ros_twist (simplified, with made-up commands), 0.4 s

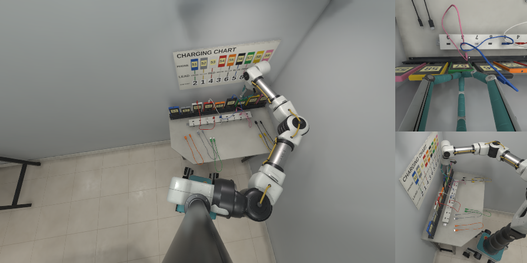R 722 -199 147, 3 6 -100, 18 98 7, 0, tips 0 -6 200, 7 3 200, -3 3 200. Base. Camera 40 4 1079, 35 8 -93, 20 -98 0

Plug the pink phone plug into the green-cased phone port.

twist: {linear: {x: -0.015, y: -0.012, z: 0.023}, angular: {x: 0.01, y: -0.04, z: 0.09}}
gripper: {position: 0.000}
thumb: {thumb_x: 0.000, thumb_y: -0.019, thumb_z: 0.002}
index: {index_x: 0.019, index_y: 0.008, index_z: 0.004}
middle: {middle_x: -0.020, middle_y: 0.010, middle_z: 0.002}
cmd_vel: {linear: {x: 0.000, y: 0.000}, angular: {z: 0.000}}
